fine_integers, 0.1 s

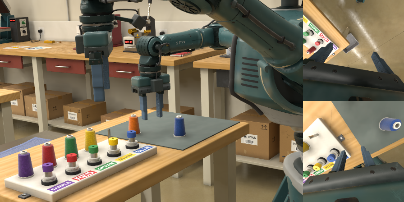R 352 -345 101, 1 1 -100, -86 -52 -1, 42. L 448 129 280, 0 0 -100, 0 100 0, 110. Base. Camera 339 1143 479, 1 -98 -22, -100 0 -5
35250,-34522,10069,-27277,15385,-78,4243,44807,12950,27988,2,-31412,10,11000,0,0,0

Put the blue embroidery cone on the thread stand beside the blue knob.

31750,-38245,10069,-29128,11724,-54,4244,44800,12958,27980,-2,-31412,3,11000,1,6,0
